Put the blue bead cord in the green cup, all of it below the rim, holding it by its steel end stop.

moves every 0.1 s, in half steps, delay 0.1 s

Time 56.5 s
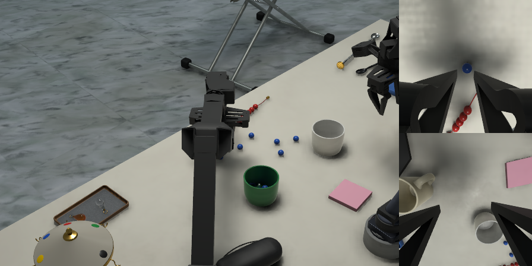C538 R605724556501600500422501437066 L503758561499600499401499516021

L499484512506500500508
L498496510
L496510508
L496518506
L496524502
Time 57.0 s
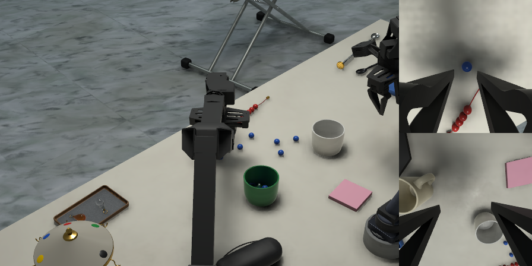C538 R605724556501600500422501437066 L503759562499600501401499516029

L496516502
hold
hold
hold
L494494498
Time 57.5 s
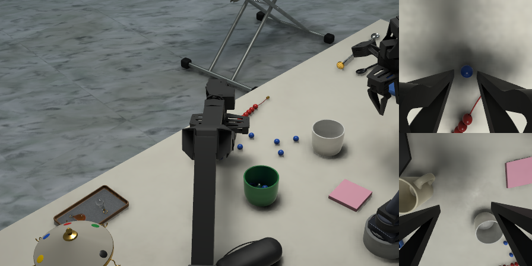C538 R605724556501600500422501437066 L503763562499600501401499516029

L492496494
hold
L492486500
hold
hold
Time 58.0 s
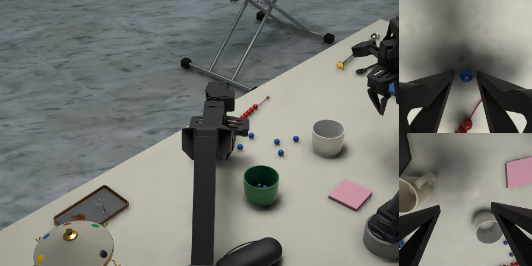C538 R605724556501600500422501437066 L503764561499600501401499516029

L492486500502500500471
hold
hold
hold
hold
hold
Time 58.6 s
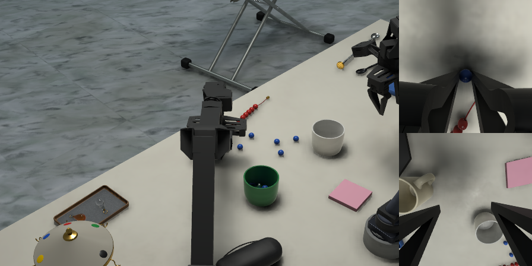C538 R605724556501600500422501437066 L501764561499600501401498516014

L506472498
L506446498
L513412487
L527376479
L542354466
L557370441
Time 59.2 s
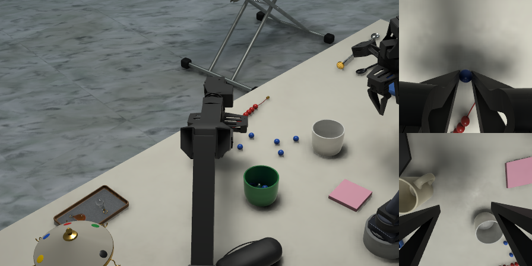C538 R605724556501600500422501437066 L502758558498600498401499516014

L566400423
L570422417
L570430417
L568432417
L566444415
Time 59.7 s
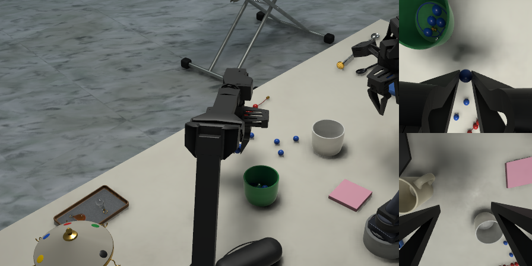C538 R605724556501600500422501437066 L514745542498600499401498516014

L566468413
L558506421
L545544438
L528564461
L515562479
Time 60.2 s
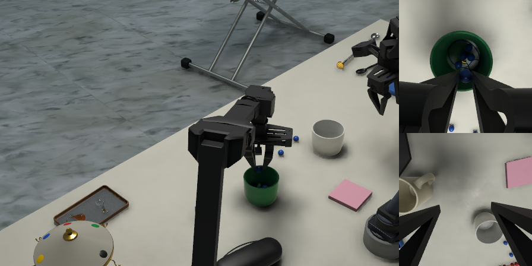C538 R605724556501600500422501437066 L526748526498600499401498516014

L508542494
L504524498
hold
L502502500
L502498500502500500500
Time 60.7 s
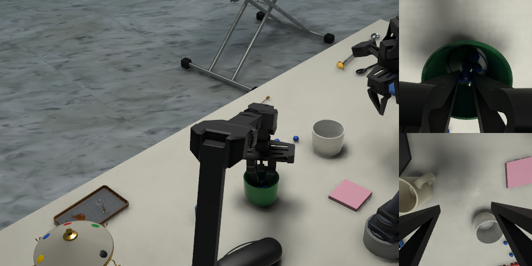C538 R605724556501600500422501437066 L527756524499600501401499516014

L502484506504500498500
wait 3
L502484508504500500510
L502484508504500500507
hold
hold
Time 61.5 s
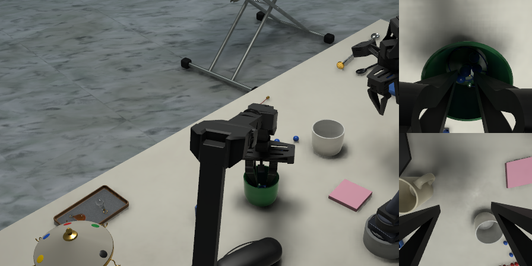C538 R605724556501600500422501437066 L527756524499600501401499516021

L502476508
L502456504506502498500
L504426506510504498500
L511384519518506495500
L520366545524508493500
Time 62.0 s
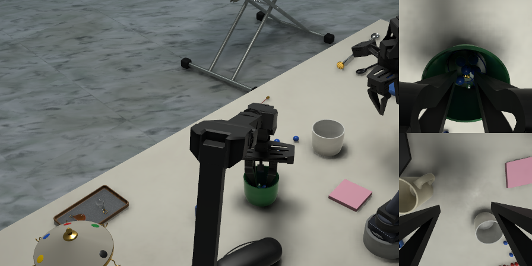C538 R605724556501600500422501437066 L526755523498600500401498517021

L534392580528510493500
L543434606528512493500
L548478620526512495500
L548510622522512495500
L546518622524510495500
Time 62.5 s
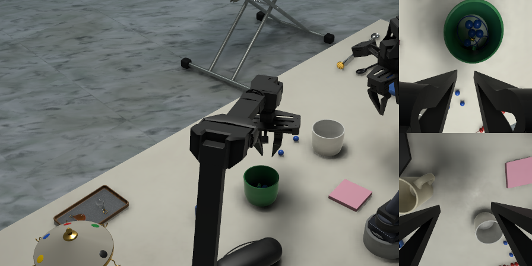C538 R605724556501600500422501437066 L532740537502599513403499523021

L542524618524510495500
L537538612524510495500
L535550598522510495500
L526552575520508495500
L518538551516506495500
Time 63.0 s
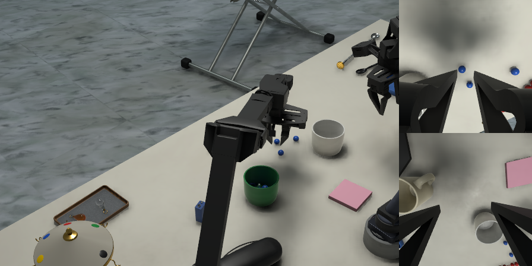C538 R605724556501600500422501437066 L539750558506597525404498529021

L512516531
hold
hold
hold
L511494515508500498509
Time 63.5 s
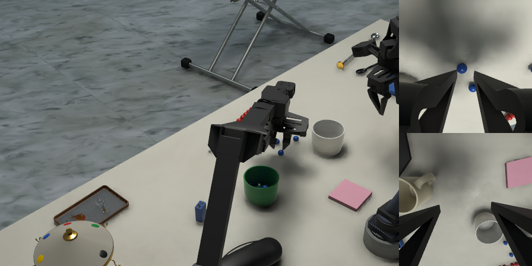C538 R605724556501600500422501437066 L541758563508596528405498532021

L517508517
L519518517
L519516513
L515504511506502498500
hold
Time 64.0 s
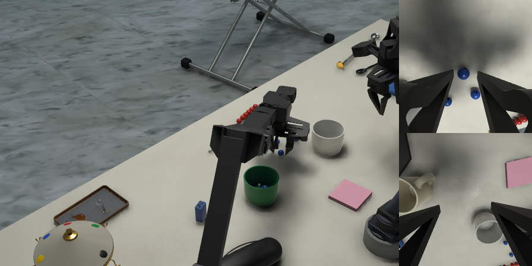C538 R605724556501600500422501437066 L542763563508595529405498532030

L507486512
hold
L506486510504500498470
hold
hold
hold
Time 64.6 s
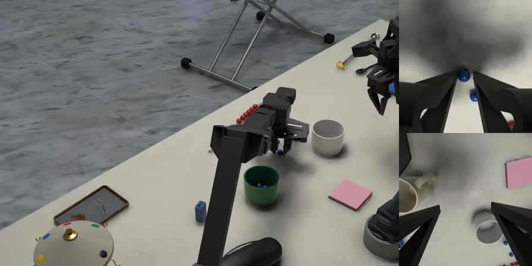C538 R605724556501600500422501437066 L542764564507595530405498531015

L518482505
L516460503502502498500
L514430499500502498500
L505396484496502500500
L492370466496502500500
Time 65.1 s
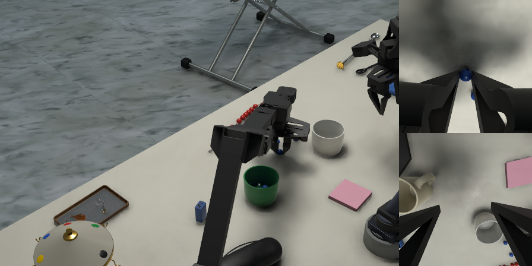C538 R605724556501600500422501437066 L542763563507596528405498531014

L481362447496500500500
L473376429498500500500
L464406412494500502500
L461422406492500502500
L459426406490500502500
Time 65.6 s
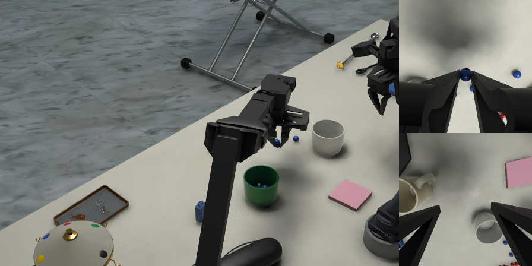C538 R605724556501600500422501437066 L539748551505598519405498532014

L459432406490498502500
L459456404490498502500
L459486404492498502500
L464526418492498502500
L473556441492498500500
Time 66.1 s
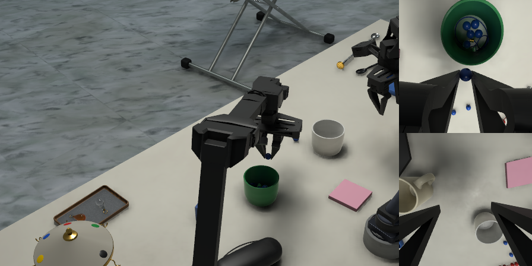C538 R605724556501600500422501437066 L531742532501600508405498532014

L482564467494498500500
L491554484496500500500
L496540494
hold
hold
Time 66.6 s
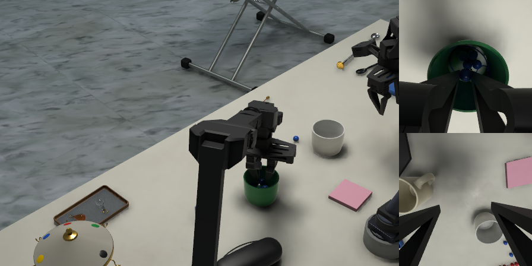C538 R605724556501600500422501437066 L527754524499600502405499532014

hold
L502484506504500498500
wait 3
L502484506504500500510
L502484506504500500507
hold
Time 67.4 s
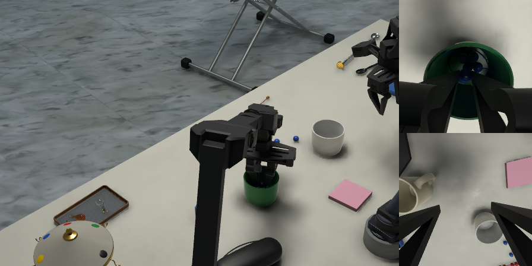C538 R605724556501600500422501437066 L527756523499600502405499532019

L500466506504498498500
L500442506506498498500
L499404516512494497500
L498368534520492495500
L489374571524490493500
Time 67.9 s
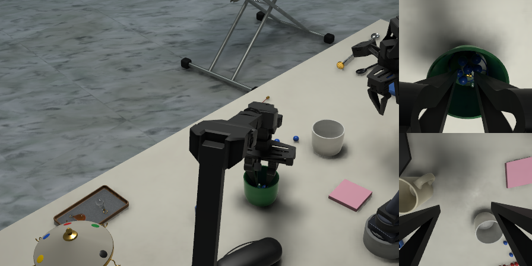C538 R605724556501600500422501437066 L527753523499600500405498531021

L477410603524490493500
L470450622524490495500
L468490624522490495500
L474506619520490495500
L478512615522490495500
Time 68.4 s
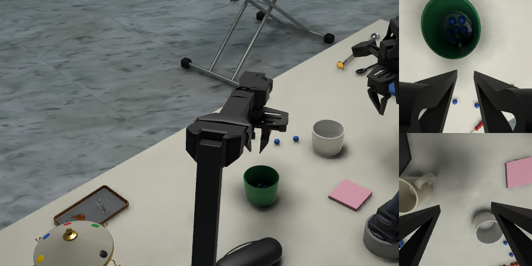C538 R605724556501600500422501437066 L523740539501599513403498525021

L477510613522490495500
L477510613522490495500
L479524611522490495500
L479542607522490495500
L484550589520492495500
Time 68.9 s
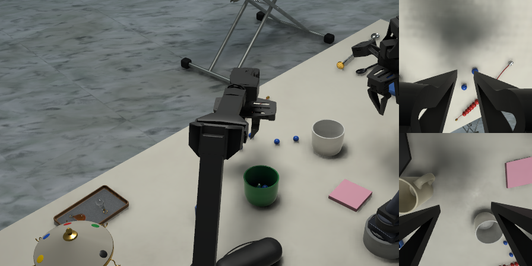C538 R605724556501600500422501437066 L519746560503597524402498518021

L487546567516494497500
L492526542514496497500
hold
hold
hold
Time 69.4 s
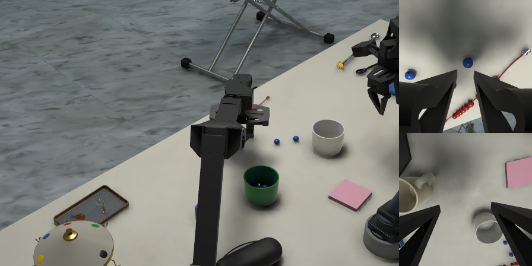C538 R605724556501600500422501437066 L517757571503595531401499515021

L496502504504498500509
L494516500
L494528498
L494528500
hold
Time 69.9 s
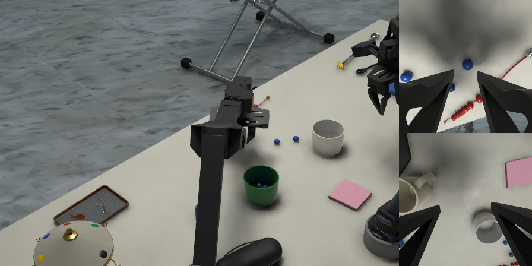C538 R605724556501600500422501437066 L517760571503595532401499514030

hold
hold
L496492504
L496492504502500500470
hold
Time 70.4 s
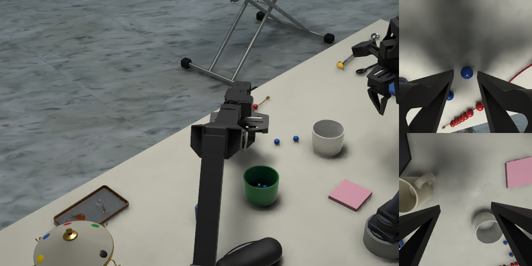C538 R605724556501600500422501437066 L516763571503595532401499514030

hold
hold
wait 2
L496486504
L496464504500500500500
L498436500498498500500
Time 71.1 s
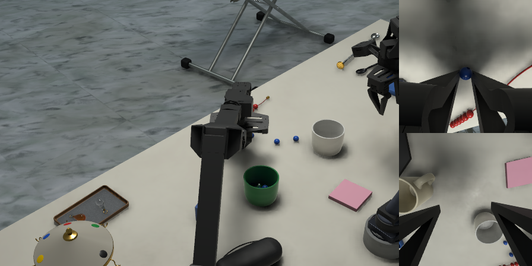C538 R605724556501600500422501437066 L516763571503595532401499514014

L503398486496498500500
L510368467494498500500
L521360443496500500500
L532372420498500500500
L537400396496502500500
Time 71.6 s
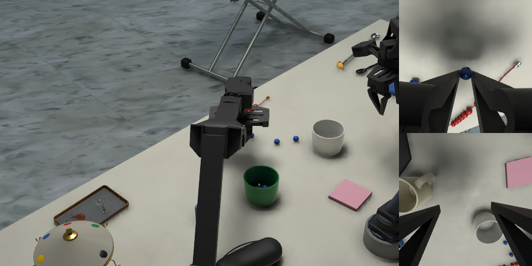C538 R605724556501600500422501437066 L516754565501597523401498513014

L536422382492502500500
L530428376490502500500
L526434379490500500500
L526456383492500500500
L529486388492500500500
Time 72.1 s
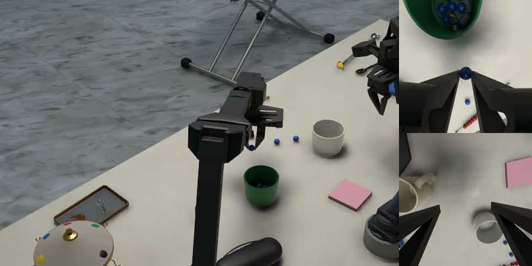C538 R605724556501600500422501437066 L522742543500599514401499514014

L526526409490500500500
L521556435492500500500
L512564463494500500500
L507558482496500498500
L504542494
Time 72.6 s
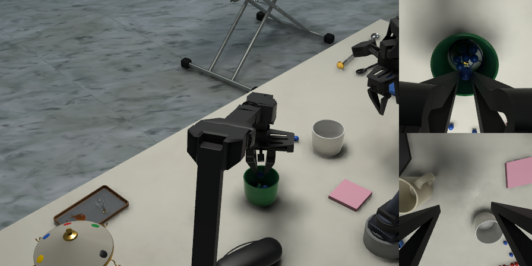C538 R605724556501600500422501437066 L526750525499600505401498513014

L504522498
L502506500500500500500
hold
hold
L502496502502500500510
